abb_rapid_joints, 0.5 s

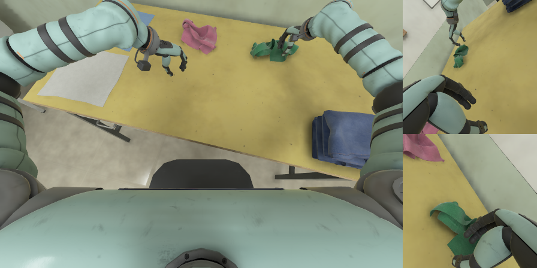R joints 60 58 -45 70 82 -63 33, 659 -350 890, 0 1 -100, 99 11 0, 30, tips 13 18 105, 18 61 105, 4 61 105. L joints 71 58 -58 113 94 -67 29, 486 85 953, 1 -1 -100, -53 85 -1, 30, tips 13 -18 105, 17 -61 105, 4 -61 106. Torso joints 230. Base. Head 0 63. Camera 126 -1 1326, 32 0 -95, 0 -100 0
T_ROB_R: MoveAbsJ [60.2,58.2,-45.5,69.6,81.7,-62.8,33.2], vmax, fine, tool0;
T_ROB_R: g_MoveTo 30.2;
T_ROB_R: Set_thumb [12.7,17.8,104.6];
T_ROB_R: Set_index [17.6,60.7,105.1];
T_ROB_R: Set_middle [3.7,60.6,105.3];
T_ROB_L: MoveAbsJ [70.8,58.4,-57.6,112.6,94.5,-66.9,29.3], vmax, fine, tool0;
T_ROB_L: g_MoveTo 30.3;
T_ROB_L: Set_thumb [12.7,-17.9,104.6];
T_ROB_L: Set_index [17.2,-60.7,105.4];
T_ROB_L: Set_middle [3.7,-61.0,105.8];
Set_torso [230.2];
Set_base [0.0,0.0,0.0];
Set_head [-0.1,63.0];

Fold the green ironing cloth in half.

T_ROB_R: MoveAbsJ [64.1,49.6,-48.3,54.8,71.3,-61.2,44.5], vmax, fine, tool0;
T_ROB_R: g_MoveTo 30.3;
T_ROB_R: Set_thumb [12.9,18.1,104.7];
T_ROB_R: Set_index [17.6,60.2,105.4];
T_ROB_R: Set_middle [3.7,60.6,105.5];
T_ROB_L: MoveAbsJ [72.0,56.5,-60.1,115.3,85.7,-69.9,46.0], vmax, fine, tool0;
T_ROB_L: g_MoveTo 30.6;
T_ROB_L: Set_thumb [12.4,-17.8,104.9];
T_ROB_L: Set_index [17.2,-61.0,105.4];
T_ROB_L: Set_middle [3.7,-61.2,105.8];
Set_base [0.0,0.2,0.0];
Set_head [-0.1,62.9];
